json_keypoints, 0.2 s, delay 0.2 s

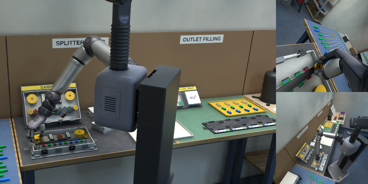R 455 -95 55, 0 0 -100, 45 89 0, 18, tips 11 21 104, 20 51 105, 5 52 105, -8 35 48. Base. Camera -369 1147 857, 27 -90 -36, -95 -31 6
{"arm": {"points": [455.0, -95.3, 174.8, 446.1, -112.0, 54.8, 462.9, -78.4, 54.8], "thumb": [11.1, 21.1, 104.4], "index": [19.9, 50.9, 105.3], "middle": [5.0, 51.7, 104.9], "ring": [-8.4, 34.6, 48.3]}, "base": [0.0, 0.0, 0.000]}

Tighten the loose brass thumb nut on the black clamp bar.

{"arm": {"points": [454.6, -96.1, 174.1, 443.3, -96.3, 54.1, 466.2, -95.7, 54.1], "thumb": [14.5, 35.5, 100.4], "index": [18.5, 43.5, 103.1], "middle": [4.8, 45.2, 102.2], "ring": [-8.4, 35.1, 47.7]}, "base": [0.0, -0.1, 0.000]}
